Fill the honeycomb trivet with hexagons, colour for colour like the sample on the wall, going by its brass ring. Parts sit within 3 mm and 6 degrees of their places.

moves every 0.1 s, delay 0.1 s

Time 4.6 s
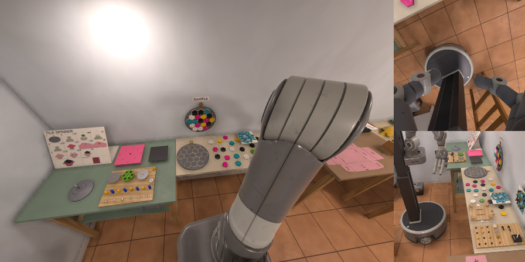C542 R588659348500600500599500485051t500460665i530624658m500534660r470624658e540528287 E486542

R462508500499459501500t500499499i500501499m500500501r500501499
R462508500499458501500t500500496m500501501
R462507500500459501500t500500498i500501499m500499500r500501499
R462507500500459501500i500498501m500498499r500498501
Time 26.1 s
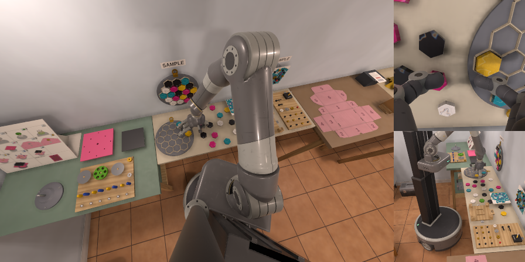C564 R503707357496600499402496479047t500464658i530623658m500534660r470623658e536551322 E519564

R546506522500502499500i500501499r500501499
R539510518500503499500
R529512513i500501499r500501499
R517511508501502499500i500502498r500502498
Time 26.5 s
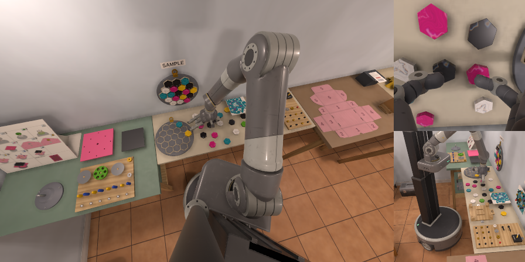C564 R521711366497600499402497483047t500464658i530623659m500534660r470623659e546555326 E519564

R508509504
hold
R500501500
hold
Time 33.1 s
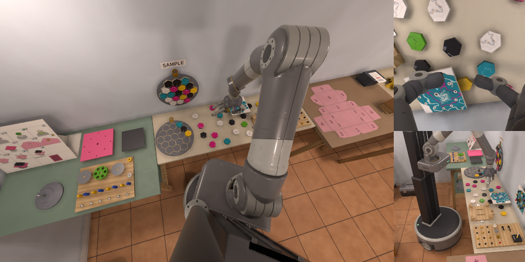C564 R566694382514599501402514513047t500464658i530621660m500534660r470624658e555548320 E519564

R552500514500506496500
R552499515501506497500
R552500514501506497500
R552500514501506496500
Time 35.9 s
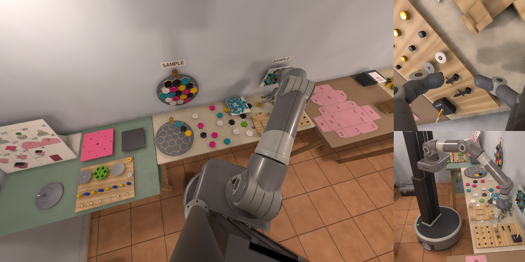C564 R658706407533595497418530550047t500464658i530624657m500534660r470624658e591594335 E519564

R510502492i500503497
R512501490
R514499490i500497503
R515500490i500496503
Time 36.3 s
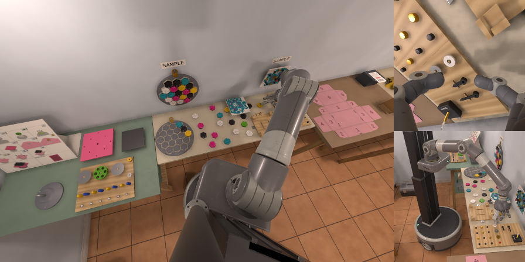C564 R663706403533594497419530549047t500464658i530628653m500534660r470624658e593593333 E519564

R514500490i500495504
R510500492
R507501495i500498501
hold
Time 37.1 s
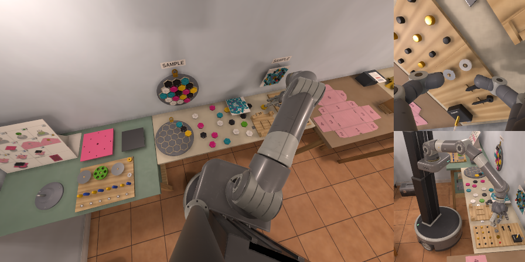C564 R668706400533594497418530549047t500464658i530626655m500534660r470624658e596593331 E519564

Ri500498502
R500498500i500499501
R500494500
R497490501500501500500i500499501
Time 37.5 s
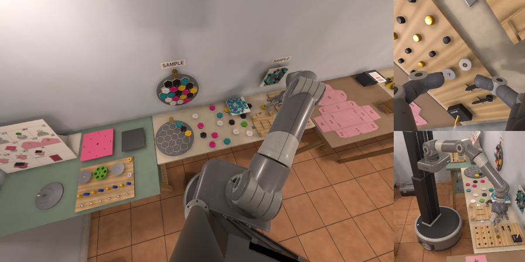C564 R668705400533594496418530549047t500464658i530625657m500534660r470624658e596592331 E519564

R493486503501502503500i500499501
R484487506501504506500
R474492508502505508500
R465498511502505509500
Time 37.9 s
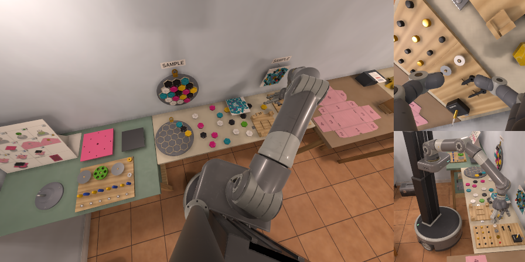C564 R660701402525597497419523554047t500464658i530624657m500534660r470624658e595588331 E519564

R461503513502505509500
R459511513502505509500
R461518512502505509500
R469523510502505509500
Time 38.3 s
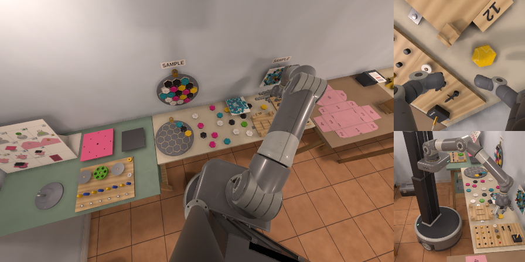C564 R643705407512599499421510561047t500464658i530624657m500534660r470624658e593589332 E519564

R481524506502505509500
R492521502502505508500
R498514501502503506500
R499507500502502504500
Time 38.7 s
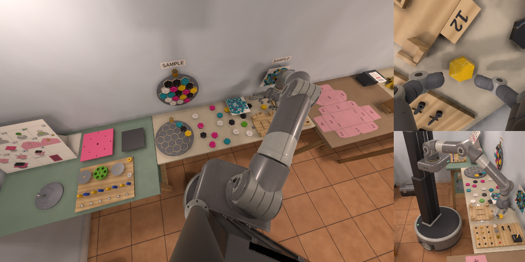C564 R637714409501600501425500566047t500464658i530624657m500534660r470624658e596597332 E519564

R500503499501501502500
R500500500
hold
hold
R498502499500499500500
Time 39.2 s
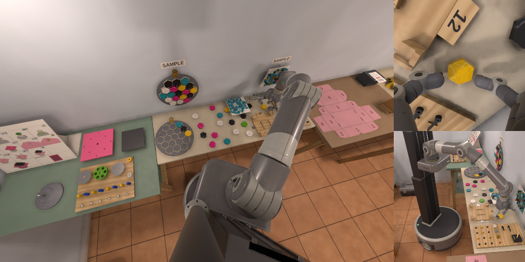C564 R637714409499600501426498567047t500464658i530624657m500534660r470624658e597598332 E519564

R496506499500498501500
R496506500501498501500
hold
hold
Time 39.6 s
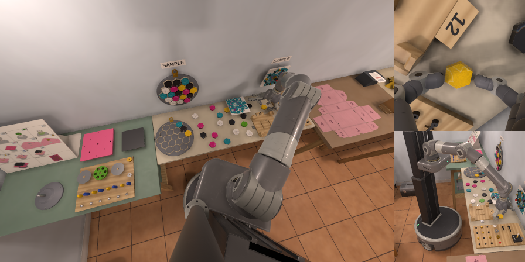C564 R636717409498600502424497565047t500464658i530624657m500534660r470624658e597598332 E519564

hold
Rm500499500r500501499
R500500499499500500500t500504500m500495500
hold
R501500499m500495500
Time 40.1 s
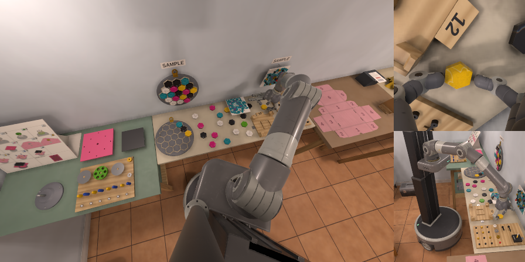C564 R636716409498600501424498565043t500465658i530624657m500532660r470623659e597598332 E519564

Rt500506500m500495500
R500500500m500495500
Rt500500499m500499500
R499500500t500501499i500498501m500497499r500500499
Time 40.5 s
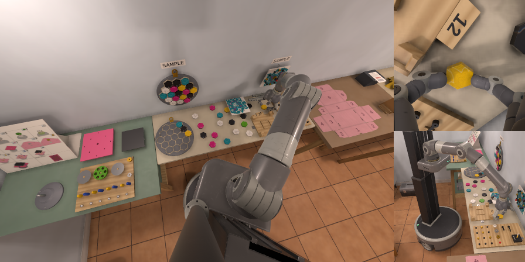C564 R636716409498600501424498565037t500469659i530624657m500529661r470623659e597598332 E519564

R500500500i500496504m500497498r500498502
R500499500t500502499i500495504m500496499r500497503
R500498500i500492506r500498502
R500496500m500497499
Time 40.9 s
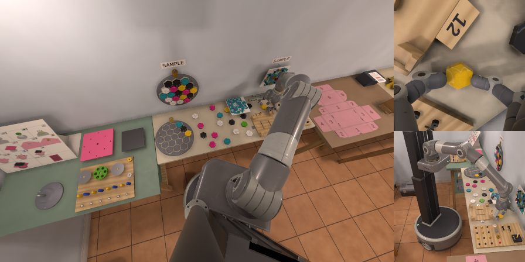C564 R636716409498600501424498565036t500468658i530620661m500527660r470619662e597598332 E519564

R500494500t500503499i500493505r500498501
R500489500
R499484499i500496503m500497499
R494478494
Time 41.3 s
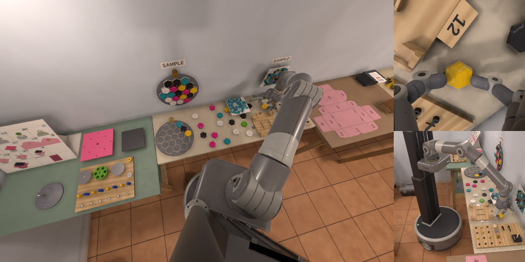C564 R636712409498600501424498565036t500469658i530613666m500528660r470613667e597594331 E519564

R486475488500501500500
R470480485
R455488485
R448493488e473467499
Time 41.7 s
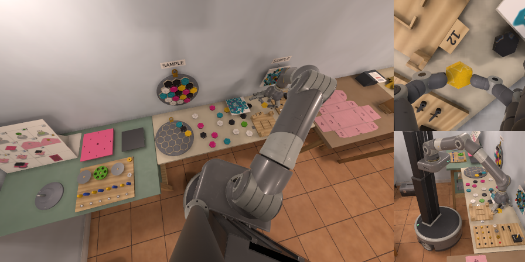C564 R626704404498600502425497566036t500469658i530611668m500528660r470611668e591577328 E519564

R447494490499501500500
R447495488
R448497485500501501500
R449497484
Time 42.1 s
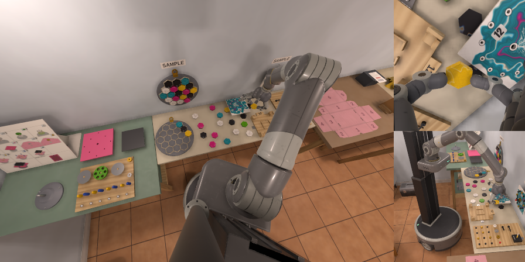C564 R603701398499600502425498567036t500469658i530611668m500528660r470611668e580565327 E519564

R448497484
R447498484
R448499483499501501500
R449499483
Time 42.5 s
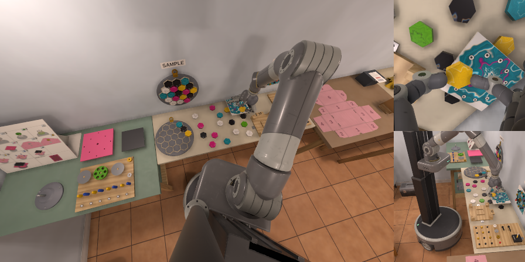C564 R580700391498600502426497567036t500469658i530611668m500528660r470611668e568556325 E519564

R449499484500501500500
R448499484
R448499484
R449500484499501501500
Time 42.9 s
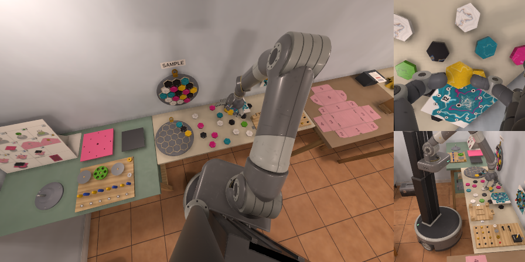C564 R557700384498600502427497568036t500469658i530611668m500528660r470611668e555551323 E519564

R449500483
R449501483
R448501483
R449501484501501501500
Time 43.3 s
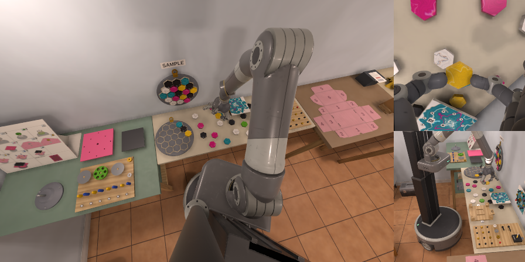C564 R534700376497600502428497569036t500469658i530611668m500528660r470611668e542548321 E519564

R449501484
R449502484
R449503484
R448503483500500500500
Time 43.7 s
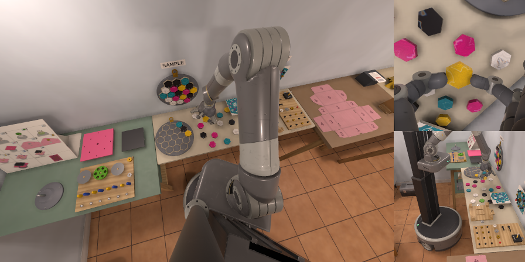C564 R511701369497600503428496570036t500469658i530611668m500528660r470611668e528548318 E519564

R448503483500501500500e462503490
R449504483
R449505484
R449506485500501501500
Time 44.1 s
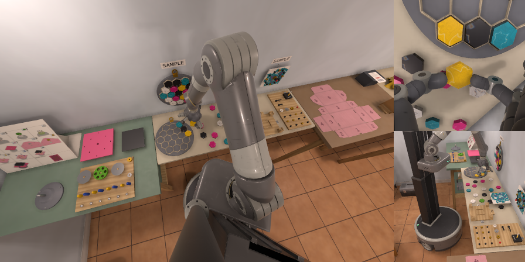C564 R488703361497600503429496571036t500469658i530611668m500528660r470611668e512550313 E519564

R451507484
R458508486
R468509489
R481509494501501501500
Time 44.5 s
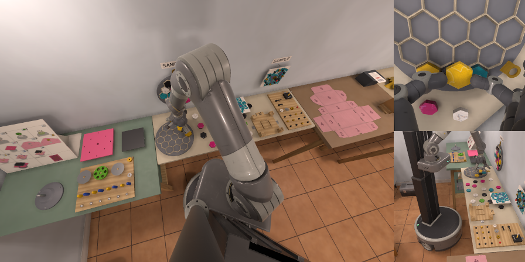C564 R468707355497600503430496571036t500469658i530611668m500528660r470611668e501555310 E519564

R491508497
R497504499
R499501500
hold
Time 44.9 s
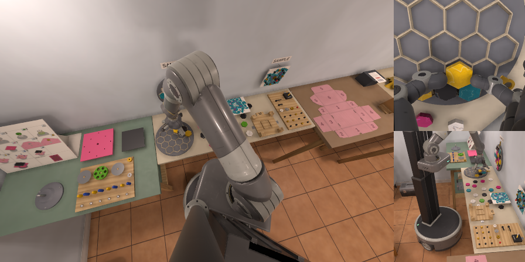C564 R464709354496600504431495572036t500469658i530611668m500528660r470611668e498556310 E519564

hold
R502504500
R503509501
R502509501
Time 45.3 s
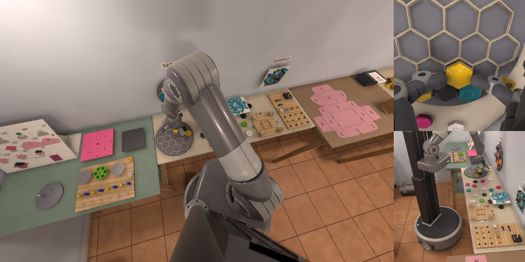C564 R465712354496600503431495572036t500469658i530611668m500528660r470611668e498558311 E519564

R500505500
R500502500
hold
hold
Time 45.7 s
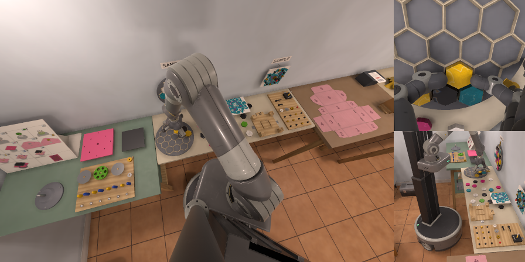C564 R465713354496600503431495572036t500469658i530611668m500528660r470611668e498559312 E519564

hold
R500499499500500499500t500501500m500498499r500503498
R500498500t500499500m500499500r500501500
R500496500t500498500m500502500
R502493500500499500500t500497500m500503500
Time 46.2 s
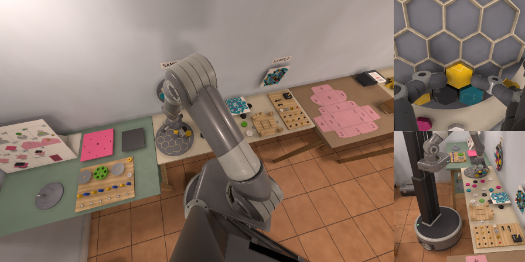C564 R465713354497600503430496572036t500469658i530611668m500528660r470612668e498558311 E519564

R509491499500495500500t500495500i500503498m500507500r500503498
R517490498500490500500i500508494r500508494
R529492496500486500500i500511492r500510492
R539494496500483500500i500510492m500501500
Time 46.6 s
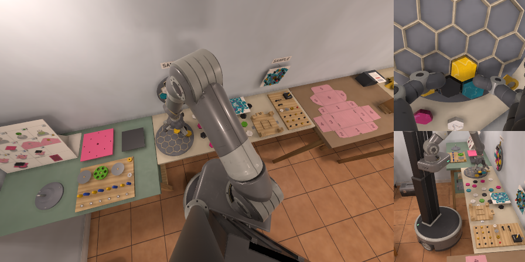C564 R470709353497600503423495564046t500465658i530615665m500534660r470617664e504554311 E519564

R546496495499482499500i500507494r500505495
R551497495499482499500r500505496
R552498494499482500500
R553500493499482500500r500503497
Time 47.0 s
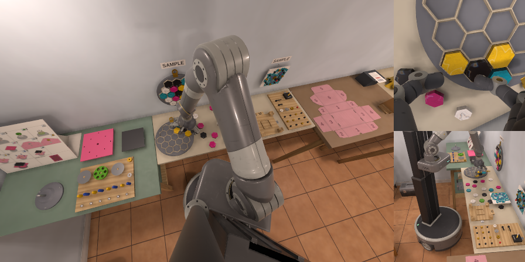C564 R491707351497600502408496540047t500464658i530624658m500534660r470620661e521548315 E519564

R553501494500482499500i500501499r500505496
R552503494500481499500
R551505494500481499500
R551507495499482499500
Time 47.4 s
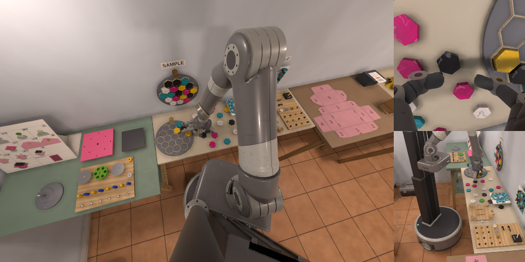C564 R514708349497600501401496512047t500464658i530624657m500534660r470622659e537546318 E519564

R543508495499482499500
R532510496500483499500
R520510498500487499500
R510508499500491499500
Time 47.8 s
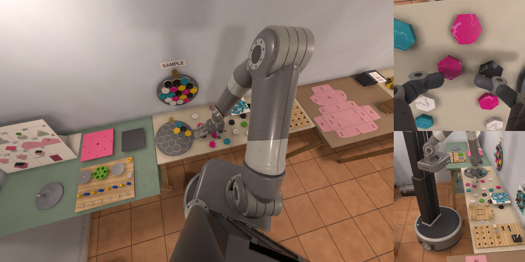C564 R531712346497600500401497485047t500464658i530625657m500534660r470624658e548549321 E519564

R503504500
hold
R500500500500500500500
hold
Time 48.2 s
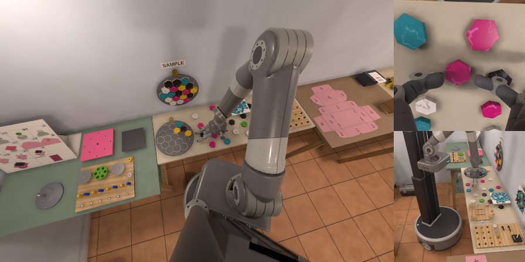C564 R533714346498600500402498479047t500464658i530625657m500534660r470624658e548550322 E519564

hold
R500505500t500503500m500497500r500501499
R501510500500501500500t500504500m500496500
R501508500m500495500
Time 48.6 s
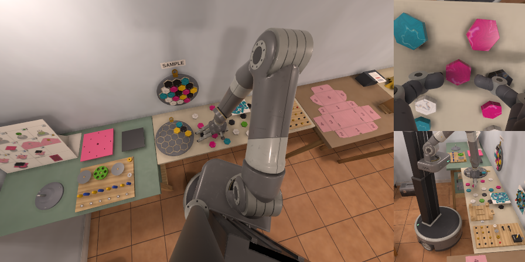C564 R533715347498600499402498479045t500464658i530625657m500533660r470623658e547551324 E519564

Rt500504500m500495500
Rt500506500m500495500
R500500500m500495500
Rt500500499m500499499
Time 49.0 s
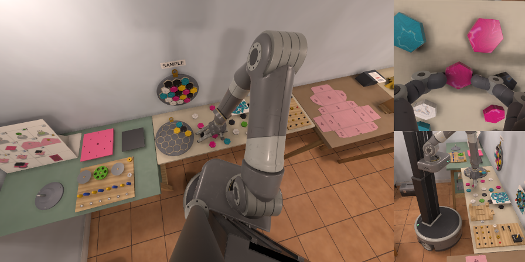C564 R533716347498600500402498479037t500469658i530625657m500528661r470623659e547552324 E519564

R500500500t500501499i500496504m500496498r500499500
Ri500494505r500497502
R500499500i500493506r500497503
R500497500i500493506r500499501
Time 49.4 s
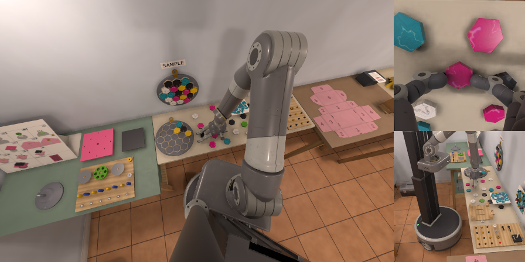C564 R533716347498600500402498479036t500469658i530620661m500528660r470616664e547552324 E519564

R499495500i500493506r500501499
R498491500t500502499i500494504
R494487500i500499500r500499500
R484485499i500502498r500498502
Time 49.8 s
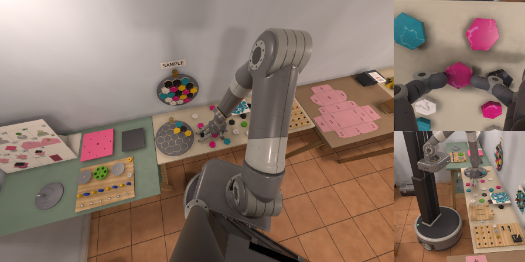C564 R531712346498600500402498479036t500469658i530611668m500528660r470617664e548549321 E519564

R473486499500499500500r500496503
R461488499r500495504
R454490500r500498501
R451493499499499500500
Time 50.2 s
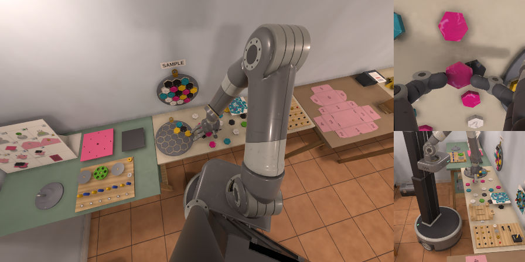C564 R516707346498600500402498478036t500469658i530611668m500528660r470612667e539546318 E519564

R451496498r500500499e468502496
R451498499r500498501e466504496
R450500499e470506497
R451501499501499500500e472509498
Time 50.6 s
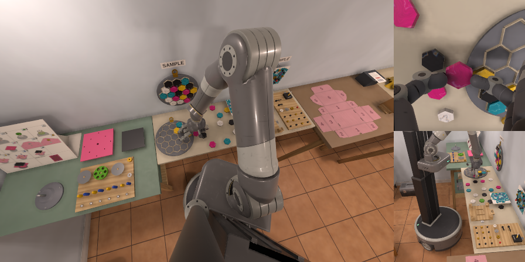C564 R494706346498600499403498478036t500469658i530611668m500528660r470611667e525547316 E519564

R453503499e473510499
R459505499500499501500e476511500
R468506499e481510501
R481506499e488508502
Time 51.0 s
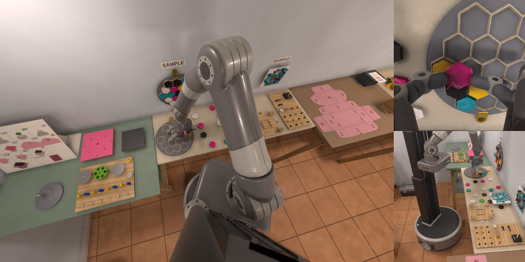C564 R476708345498600499403498476036t500469658i530611668m500528660r470611667e514552316 E519564

R491505500
R497503500
hold
R500500500
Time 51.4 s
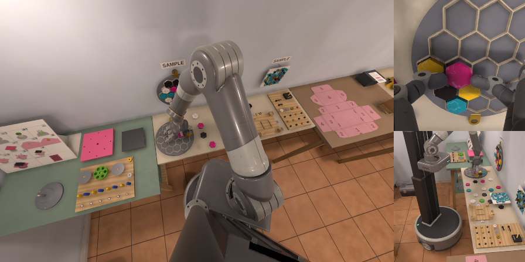C564 R473710345497600499403497476036t500469658i530611668m500528660r470611667e512554316 E519564

hold
hold
R501504500500499500500
R501507500
R501507500
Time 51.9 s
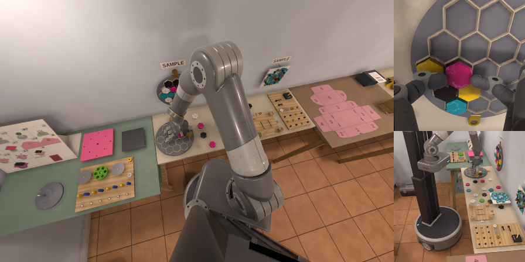C564 R473711345497600499403497475036t500469658i530611668m500528660r470611667e511555317 E519564

R501505500
hold
hold
R500500500i500504497m500497500
R500499500t500501500i500502499m500499500
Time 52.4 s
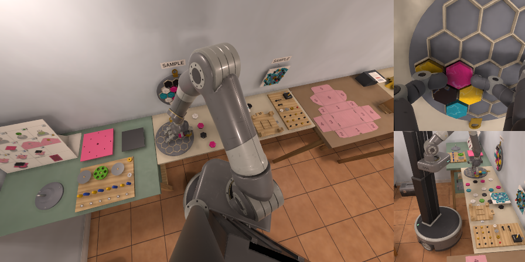C564 R473712345498600499403497475036t500469658i530611668m500528660r470611668e511556318 E519564

R500497500t500499500i500501500m500501500
R501494500500501500500t500497500m500503500
R504491502500504500500t500496500m500504499
R509490505500508500500t500495500i500505496m500505500r500506496
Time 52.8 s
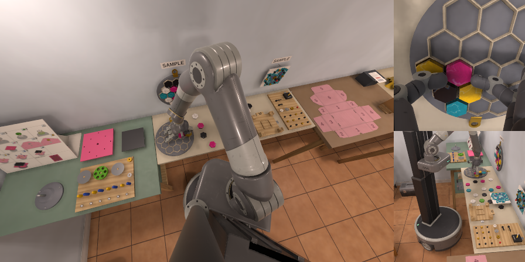C564 R473711345498600499403497477038t500468658i530612668m500529660r470611667e512554317 E519564

R517491510500513500500i500507494r500510493
R523493514500516501500i500510492r500511492
R529496518500517501500r500508493
R533498520500517500500m500501500r500505496
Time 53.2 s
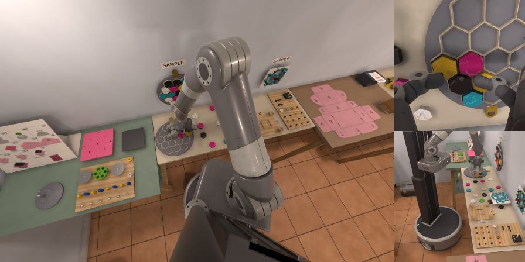C564 R482707350497600500400497497046t500464658i530615665m500533660r470620661e519551317 E519564

R534500520500516500500r500503497
R534502520500517501500i500505496
R534505519500517501500i500505496
R532508519501516500500i500505496r500502498
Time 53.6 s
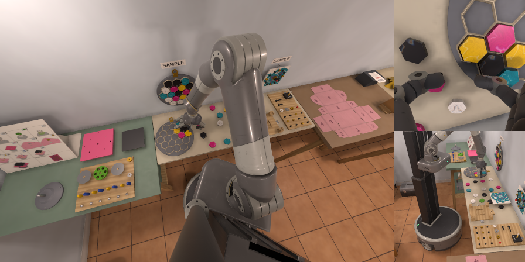C564 R497707359496600501403496524047t500464658i530621660m500534660r470621660e527552321 E519564

R526511516501516500500r500503497
R519512511500516500500r500503497
R511510506500513500500
R505508502501509500500r500503497
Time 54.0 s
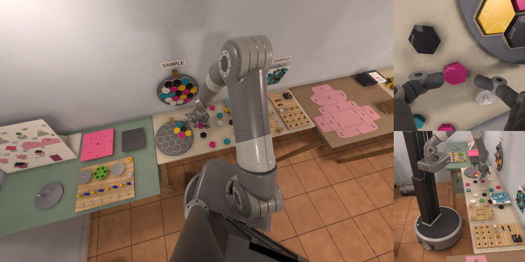C564 R507712366496600502412496547047t500464658i530624657m500534660r470619662e529555324 E519564

R501504500501504500500r500503497
R500501500500501500500r500503497
Rr500503497
Rr500503497
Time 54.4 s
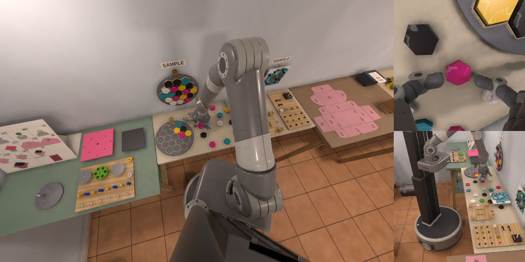C564 R508714366496600503415495552047t500464658i530624657m500534660r470617663e529556325 E519564

Rt500503500m500496500r500508493
R500505500t500504500m500495500
R500509500500499501500m500495500
R500507500t500506500m500495500
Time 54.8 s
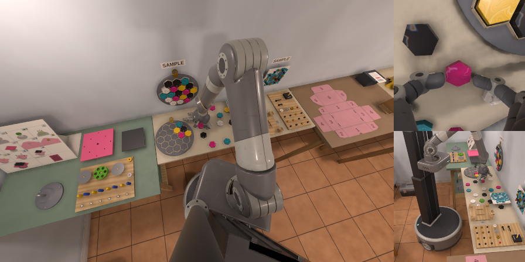C564 R508716366496600503414495551040t500466658i530624657m500530660r470621660e529557326 E519564

Rt500506500m500495500
Rt500502500m500495500
Ri500499501m500497499r500502498
Rt500500499i500495504m500497498r500499501
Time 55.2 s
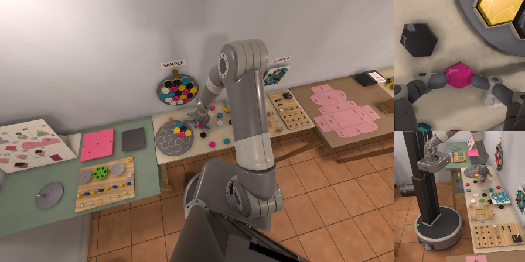C564 R508716366495600503414494551036t500469658i530624657m500528661r470622660e529558326 E519564

Ri500494505r500497502
R500500499i500494505r500497502
R500498500i500493505r500497502
R500497500t500502500i500494505m500497499r500494504
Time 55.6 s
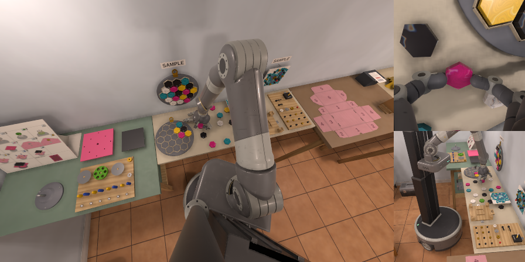C564 R508716366495600503414495551036t500468658i530618663m500527660r470618663e529557326 E519564

R500496500i500495504r500493505
R499491499500502500500i500496503
R495487498500503500500i500499500
R485485496500504500500
